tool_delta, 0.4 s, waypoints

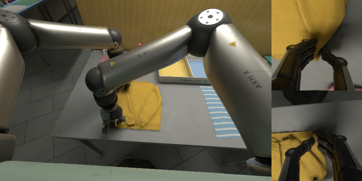R -101 540 224, 1 100 0, -100 1 6, 5, tips 0 -13 145, 23 8 147, 0 10 147, -23 8 147. L -73 539 457, 8 100 0, -100 8 5, 4, tips 0 12 145, 23 -9 147, 0 -10 147, -23 -9 147. Base. Head 3 52. Camera 559, 0 79 61, 100 0 0

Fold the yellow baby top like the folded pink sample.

R500498502500501499495t500505500i500492500m500493500r500493500 L500498501500500500496t500493500i500507500m500507500r500506500 B500501500 E503499
